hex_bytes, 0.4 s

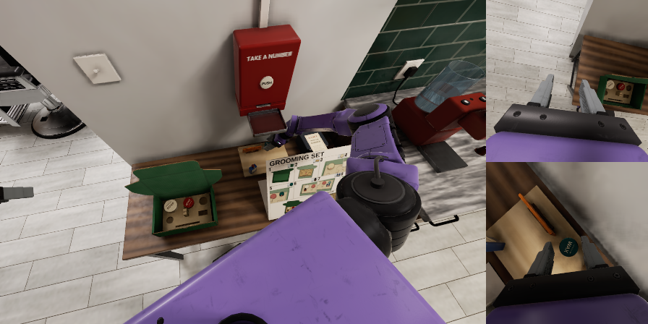R 132 786 570, -47 87 15, 31 0 95, 53. L -603 463 171, -9 91 41, 98 0 21, 50. Base. Head -32 60. Camera 829, 0 86 51, 100 0 0

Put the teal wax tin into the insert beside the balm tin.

7F68027FD809800803BD0800800800800800800774800800800800800
